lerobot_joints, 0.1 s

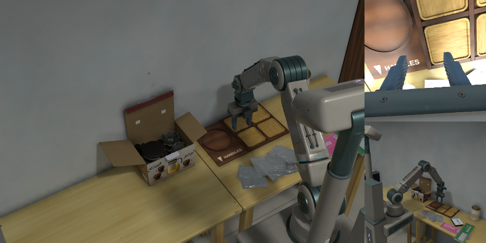R joints 15 46 5 92 -6 41 0, 615 -113 853, 1 -1 -100, -12 -99 1, 53. Torso joints 527. Base. Camera -489 733 2214, 64 -33 -70, -49 -87 -3
{"j1.pos": 14.6, "j2.pos": 46.5, "j3.pos": 4.8, "j4.pos": 91.8, "j5.pos": -6.0, "j6.pos": 41.1, "j7.pos": 0.0, "grip.pos": 48, "t1.pos": 526.9, "forward.pos": 0.0, "left.pos": 0.0, "turn_left.pos": 0.0}

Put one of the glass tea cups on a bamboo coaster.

{"j1.pos": 8.3, "j2.pos": 42.3, "j3.pos": 2.8, "j4.pos": 91.3, "j5.pos": -3.6, "j6.pos": 45.7, "j7.pos": 10.6, "grip.pos": 12, "t1.pos": 526.8, "forward.pos": -0.1, "left.pos": 0.0, "turn_left.pos": 0.0}
